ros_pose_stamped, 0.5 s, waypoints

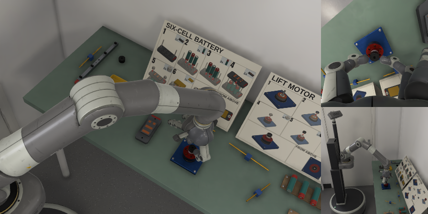R 576 -394 875, 0 0 -100, 56 83 0, 28, tips 0 -27 158, 30 124 157, 0 24 160, -30 125 157. Camera -72 -502 1984, 54 22 -81, 50 -86 10
pose: {position: {x: 0.5756, y: -0.3944, z: 0.8748}, orientation: {x: 0.294, y: 0.956, z: 0.001, w: 0.002}}
gripper: {position: 0.0277}
thumb: {thumb_x: 0.0000, thumb_y: -0.0268, thumb_z: 0.1582}
index: {index_x: 0.0303, index_y: 0.1244, index_z: 0.1572}
middle: {middle_x: 0.0000, middle_y: 0.0242, middle_z: 0.1599}
ring: {ring_x: -0.0303, ring_y: 0.1246, ring_z: 0.1568}

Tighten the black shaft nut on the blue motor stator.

pose: {position: {x: 0.5755, y: -0.3944, z: 0.8744}, orientation: {x: -0.203, y: 0.979, z: 0.001, w: 0.001}}
gripper: {position: 0.0280}
thumb: {thumb_x: 0.0000, thumb_y: -0.0270, thumb_z: 0.1583}
index: {index_x: 0.0303, index_y: 0.1250, index_z: 0.1565}
middle: {middle_x: 0.0000, middle_y: 0.0243, middle_z: 0.1599}
ring: {ring_x: -0.0303, ring_y: 0.1242, ring_z: 0.1573}
